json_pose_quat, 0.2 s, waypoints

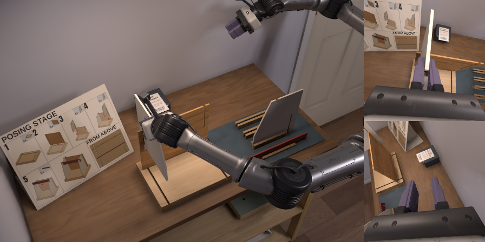R 655 -10 381, 58 59 -57, 71 -70 0, 28. L 651 531 371, 71 -41 -57, -49 -87 2, 6. Base. Camera 112 1206 1293, 37 -58 -73, -85 -53 -1
{"right": {"position": [0.655, -0.010, 0.381], "rotation": [0.179, -0.817, -0.343, -0.428], "gripper": 0.028}, "left": {"position": [0.651, 0.531, 0.371], "rotation": [0.127, 0.858, -0.222, 0.446], "gripper": 0.006}, "base": [0.000, 0.000, 0.000]}

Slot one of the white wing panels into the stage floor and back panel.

{"left": {"position": [0.651, 0.531, 0.353], "rotation": [0.127, 0.858, -0.221, 0.445], "gripper": 0.000}}
